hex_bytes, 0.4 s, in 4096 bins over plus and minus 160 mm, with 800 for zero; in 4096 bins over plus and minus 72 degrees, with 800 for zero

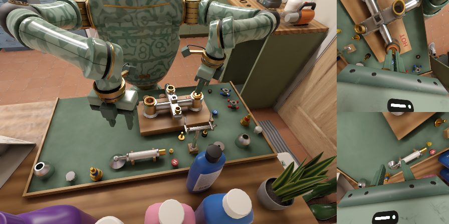R -125 404 296, 0 100 0, 99 0 -17, 43. L 124 414 465, -13 99 7, 42 -1 91, 7. Base. Camera 1440, 2 76 65, 100 -3 0

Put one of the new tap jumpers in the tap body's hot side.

8008008008008008009C07EC802885800800800FFF800800800
